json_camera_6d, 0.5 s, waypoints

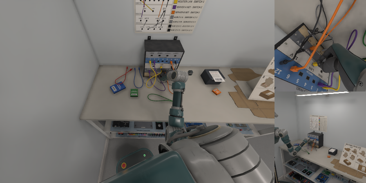R 193 -167 743, -29 -75 60, 0 62 78, 0, tips 11 45 123, 17 51 125, 6 45 63, -10 42 56, -22 42 51. Base. Camera 633, 0 -58 -81
{"arm": {"position": [0.193, -0.167, 0.743], "rotation": [0.957, -0.228, 0.179, 0.002, 0.622, 0.783], "gripper": 0.000, "thumb": [0.011, 0.045, 0.123], "index": [0.017, 0.051, 0.125], "middle": [0.006, 0.045, 0.063], "ring": [-0.010, 0.042, 0.056], "little": [-0.022, 0.042, 0.051]}, "base": [0.000, 0.000, 0.000]}

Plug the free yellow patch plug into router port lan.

{"arm": {"position": [0.193, -0.180, 0.749], "rotation": [0.958, -0.224, 0.178, 0.000, 0.622, 0.783], "gripper": 0.000, "thumb": [0.022, 0.086, 0.096], "index": [0.027, 0.009, 0.095], "middle": [0.006, 0.045, 0.062], "ring": [-0.010, 0.043, 0.056], "little": [-0.022, 0.042, 0.051]}, "base": [0.000, 0.000, 0.001]}
